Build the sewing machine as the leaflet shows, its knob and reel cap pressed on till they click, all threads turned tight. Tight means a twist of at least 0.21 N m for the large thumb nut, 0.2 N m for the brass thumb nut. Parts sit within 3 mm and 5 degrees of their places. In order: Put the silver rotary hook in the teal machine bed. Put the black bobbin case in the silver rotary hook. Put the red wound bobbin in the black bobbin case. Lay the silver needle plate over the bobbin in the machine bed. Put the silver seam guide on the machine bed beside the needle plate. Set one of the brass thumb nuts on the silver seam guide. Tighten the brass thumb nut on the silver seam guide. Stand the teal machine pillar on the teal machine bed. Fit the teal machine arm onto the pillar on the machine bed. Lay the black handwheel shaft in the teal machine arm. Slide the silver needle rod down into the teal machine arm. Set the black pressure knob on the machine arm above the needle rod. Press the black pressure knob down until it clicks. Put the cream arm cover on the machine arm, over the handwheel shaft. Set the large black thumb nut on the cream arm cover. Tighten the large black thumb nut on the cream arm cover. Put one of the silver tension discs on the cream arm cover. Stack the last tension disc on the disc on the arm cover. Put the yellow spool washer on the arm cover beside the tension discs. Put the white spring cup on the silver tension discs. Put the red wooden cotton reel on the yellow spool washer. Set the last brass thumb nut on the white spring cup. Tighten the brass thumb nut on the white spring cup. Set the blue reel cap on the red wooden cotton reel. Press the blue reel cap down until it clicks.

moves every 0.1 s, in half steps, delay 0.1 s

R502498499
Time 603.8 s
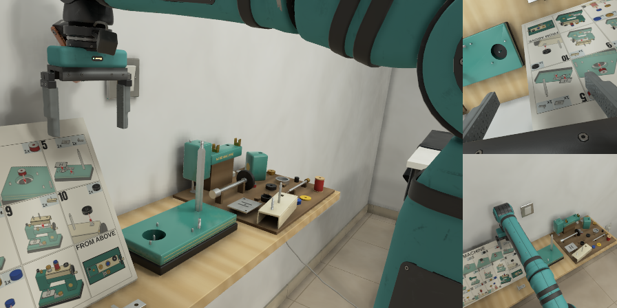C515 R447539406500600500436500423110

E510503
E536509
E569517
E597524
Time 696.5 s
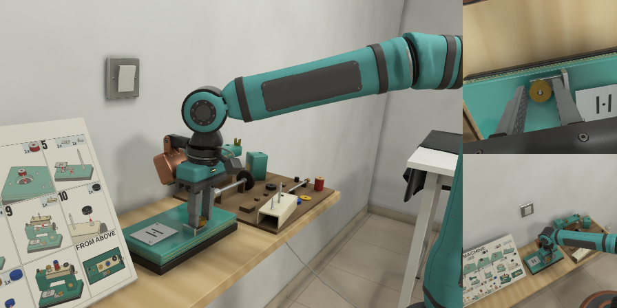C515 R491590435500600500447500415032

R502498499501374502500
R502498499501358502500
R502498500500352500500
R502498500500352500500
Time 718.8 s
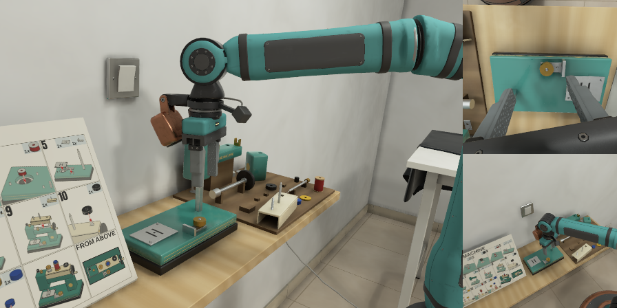C515 R493565438507600498472500404066

R548444616500418478500
R553468628503418478500
R553484634505418478500
R552492636508418481500
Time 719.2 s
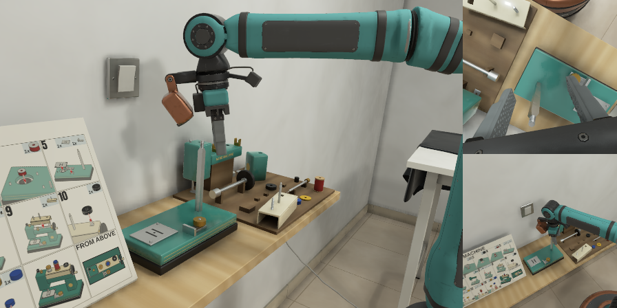C515 R500555455518598504518500402066

R552496637510418482500
R550496640512418481500
R550498640515418483500
R547498640518418486500
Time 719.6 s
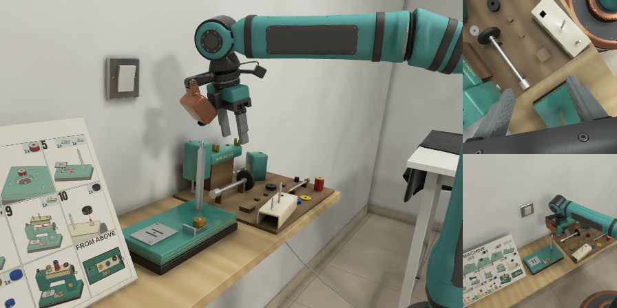C515 R509554480523595519564500424066

R546498640519416488500
R543498639521416490500
R542502640521416491500
R539510637521418494500
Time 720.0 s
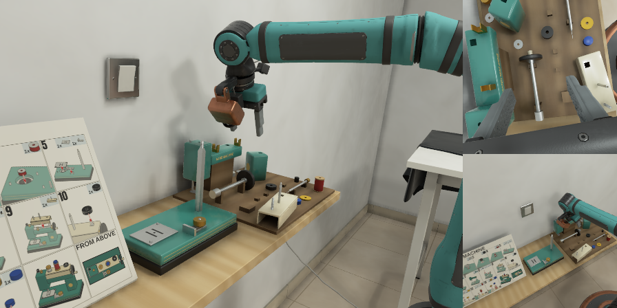C515 R515554500517592535590500455066

R538522635524418496500
R536538629524422498500
R536554623524428501500
R532572610520438504500
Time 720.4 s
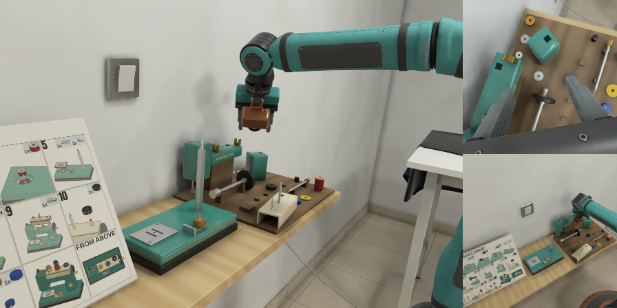C515 R521557522500587550600500500066

R527580595518446504500
R521574571511458504500
R516560550508470502500
R510538527504482501500
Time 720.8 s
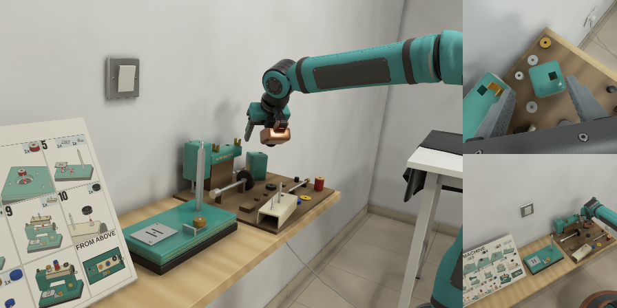C515 R525569539482582555595500532066

hold
hold
hold
hold
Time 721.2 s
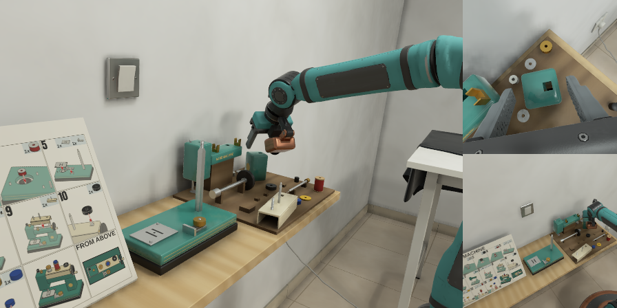C515 R526574542477581554592500539066

hold
hold
hold
R499500497
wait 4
R501510498
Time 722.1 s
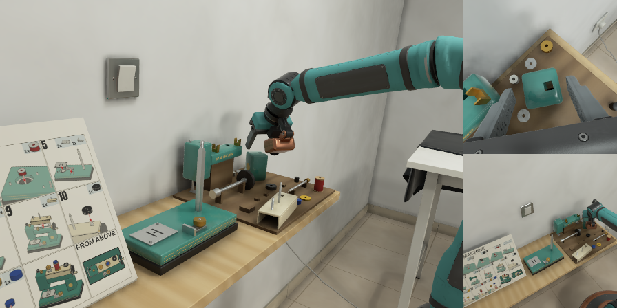C515 R526574542477581554592500539066

R501526498
R501540498
R501548498
R501542498
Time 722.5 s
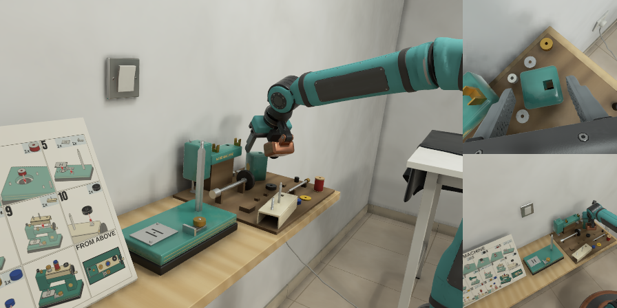C515 R526578542477581554592500539066

R501534498
R501520498
hold
hold
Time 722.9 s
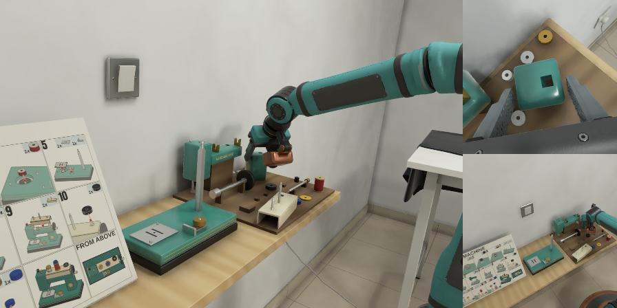C515 R526584542477581554592500539066

hold
R503498499499500502477
hold
hold
